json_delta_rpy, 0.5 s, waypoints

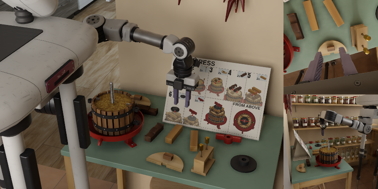R 548 -364 230, -1 0 -100, -12 -99 0, 34. Base. Camera -825 -750 1113, 80 32 -51, 36 -93 -3

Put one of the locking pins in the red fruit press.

{"arm": {"position": {"x": -36.2, "y": -104.6, "z": -59.0}, "rotation": {"roll": -0.1, "pitch": -0.5, "yaw": 0.1}}, "base": {"forward": 0.1, "left": 0.0, "turn_left": 0.0}}
